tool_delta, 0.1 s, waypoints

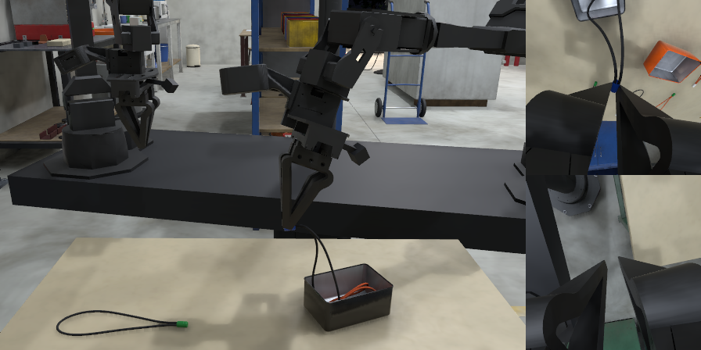R -190 207 746, -2 100 -2, 1 -2 -100, 13. L 26 218 483, -32 93 -20, 2 -21 -98, 6. Camera 355, 0 33 94, 100 0 0

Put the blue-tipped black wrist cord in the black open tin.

R501501500500500499501 L512491535500500496494
